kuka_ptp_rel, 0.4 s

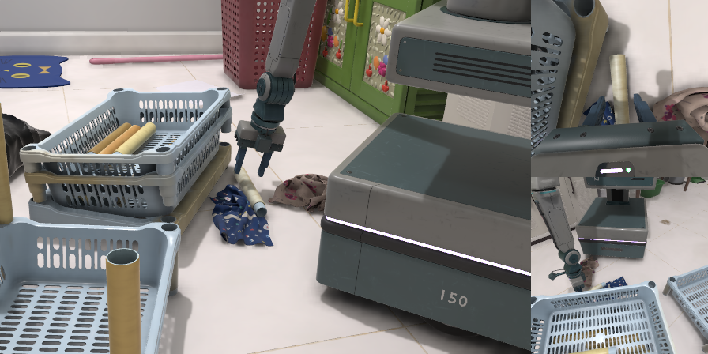R joints 22 94 7 79 16 -6 11, 557 -129 57, 24 -1 -97, -74 -65 -18, 50. Torso joints 125. Camera -62 1146 672, 38 -83 -41, -90 -44 7

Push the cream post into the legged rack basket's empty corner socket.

PTP_REL {A1 -0.69, A2 4.93, A3 -0.40, A4 -6.65, A5 0.05, A6 1.12, A7 0.02}
